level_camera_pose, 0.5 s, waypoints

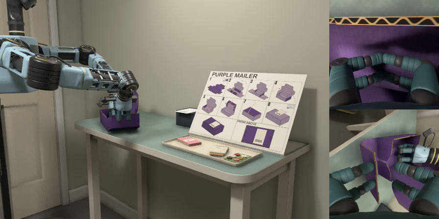R -193 238 1248, -25 67 69, -23 -74 63, 30, tips 18 -23 109, 19 23 109, -19 23 109, -19 -24 109. L -238 333 1427, 7 98 -20, -33 21 92, 0, tips 19 3 106, 19 -6 107, -19 -5 107, -19 4 106. Base. Camera 1126, 0 17 98, 100 0 0
R452559562475567569477426563030t500500500i500500500m500500500r500500500 L441583607507598480467521592000t500500500i500500500m500500500r500500500 B500500500

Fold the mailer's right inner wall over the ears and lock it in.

R445551582475567570477426563030m500500501 L440584607507598481467521592000t500489491i500518484m500518485r500484486
